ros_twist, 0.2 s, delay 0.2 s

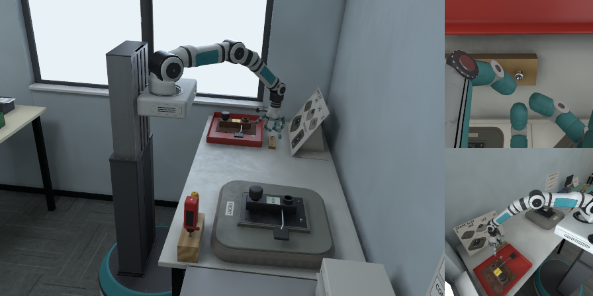R 571 466 59, 0 0 -100, 83 56 0, 20, tips 0 -18 133, 112 -37 129, 11 15 133, -10 14 132, -112 -36 129. Base. Camera 393 -1548 948, -4 89 -45, 100 8 5

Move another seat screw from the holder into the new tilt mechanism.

twist: {linear: {x: 0.000, y: 0.002, z: 0.000}, angular: {x: 0.00, y: 0.00, z: 0.00}}
gripper: {position: 0.020}
thumb: {thumb_x: 0.000, thumb_y: 0.000, thumb_z: 0.000}
index: {index_x: 0.000, index_y: 0.000, index_z: 0.000}
middle: {middle_x: 0.000, middle_y: 0.000, middle_z: 0.000}
ring: {ring_x: 0.000, ring_y: 0.000, ring_z: 0.000}
little: {little_x: 0.000, little_y: 0.000, little_z: 0.000}
cmd_vel: {linear: {x: 0.000, y: 0.000}, angular: {z: 0.00}}
